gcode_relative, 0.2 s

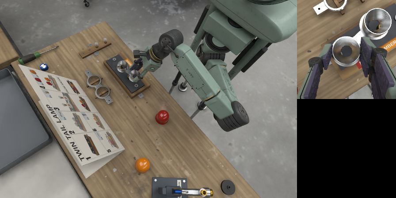R 578 -162 989, 35 -30 -89, -62 -79 3, 48. Camera 917 151 1714, -37 -23 -90, -71 69 11

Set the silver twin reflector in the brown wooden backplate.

G91 G1 X-3.0 Y-25.3 Z-14.8 A-0.9 B-2.9 C-7.6 S37.9
